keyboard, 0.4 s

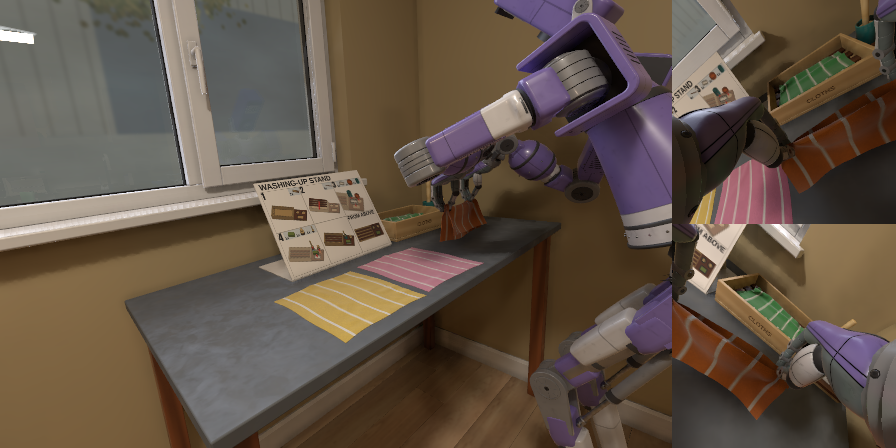R 474 199 1177, -2 100 2, -72 -3 69, 0, tips 17 47 121, 21 58 125, 4 53 124, -12 50 122. L 340 197 1042, -2 100 1, 72 2 -69, 0, tips 19 -39 123, 18 -53 125, 7 -49 126, -12 -47 122. Base. Camera 329, -2 21 98, 100 8 0

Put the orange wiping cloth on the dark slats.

R> a20 r16 w25 i1 e3 j1 L> a24 r15 w29 i1 e3 j1
